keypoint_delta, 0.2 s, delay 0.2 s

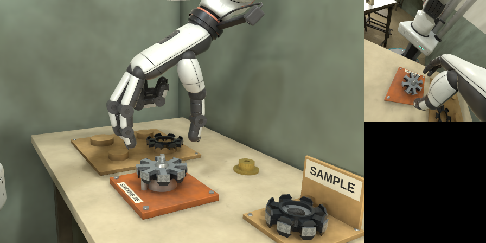R -32 191 638, 0 100 1, -96 0 -27, 95, tips 22 8 177, 34 124 178, 9 124 178, -14 57 93, -31 55 85. Camera 290, 1 26 97, 100 -2 0

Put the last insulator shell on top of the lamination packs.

R501497554480500530517499469t500502500i500500500m500500500r500500500l501501500
